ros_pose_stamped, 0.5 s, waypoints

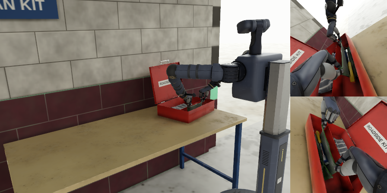R 602 -151 114, 11 10 -99, 52 84 14, 0, tips 15 38 125, 16 53 126, 6 45 63, -10 43 56, -22 42 51. L 559 54 118, 18 -24 -95, -33 90 -29, 0, tips 15 -38 125, 17 -53 126, 7 -45 63, -10 -43 56, -22 -42 51. Base. Camera -775 1375 697, 80 -54 -25, -56 -82 -4
right_pose: {position: {x: 0.6020, y: -0.1507, z: 0.1143}, orientation: {x: 0.272, y: 0.959, z: 0.062, w: 0.042}}
right_gripper: {position: 0.0000}
right_thumb: {thumb_x: 0.0153, thumb_y: 0.0383, thumb_z: 0.1251}
right_index: {index_x: 0.0163, index_y: 0.0531, index_z: 0.1261}
right_middle: {middle_x: 0.0062, middle_y: 0.0448, middle_z: 0.0627}
right_ring: {ring_x: -0.0102, ring_y: 0.0430, ring_z: 0.0559}
right_little: {little_x: -0.0220, little_y: 0.0420, little_z: 0.0507}
left_pose: {position: {x: 0.5589, y: 0.0536, z: 0.1183}, orientation: {x: -0.181, y: 0.972, z: -0.136, w: 0.065}}
left_gripper: {position: 0.0000}
left_thumb: {thumb_x: 0.0152, thumb_y: -0.0375, thumb_z: 0.1250}
left_index: {index_x: 0.0166, index_y: -0.0525, index_z: 0.1259}
left_middle: {middle_x: 0.0066, middle_y: -0.0448, middle_z: 0.0627}
left_ring: {ring_x: -0.0100, ring_y: -0.0434, ring_z: 0.0557}
left_little: {little_x: -0.0218, little_y: -0.0418, little_z: 0.0511}
base: {forward: 0.0000, left: 0.0000, turn_left: 0.000}

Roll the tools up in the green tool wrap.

right_pose: {position: {x: 0.5951, y: -0.1508, z: 0.1122}, orientation: {x: 0.236, y: 0.970, z: 0.064, w: 0.013}}
right_thumb: {thumb_x: 0.0175, thumb_y: 0.0617, thumb_z: 0.1156}
right_index: {index_x: 0.0212, index_y: 0.0290, index_z: 0.1152}
right_middle: {middle_x: 0.0062, middle_y: 0.0445, middle_z: 0.0633}
right_ring: {ring_x: -0.0102, ring_y: 0.0428, ring_z: 0.0554}
right_little: {little_x: -0.0214, little_y: 0.0417, little_z: 0.0509}
left_pose: {position: {x: 0.5521, y: 0.0537, z: 0.1153}, orientation: {x: -0.179, y: 0.973, z: -0.140, w: 0.039}}
left_thumb: {thumb_x: 0.0168, thumb_y: -0.0577, thumb_z: 0.1173}
left_index: {index_x: 0.0202, index_y: -0.0319, index_z: 0.1172}
left_middle: {middle_x: 0.0066, middle_y: -0.0448, middle_z: 0.0626}
left_ring: {ring_x: -0.0101, ring_y: -0.0437, ring_z: 0.0555}
left_little: {little_x: -0.0211, little_y: -0.0410, little_z: 0.0518}
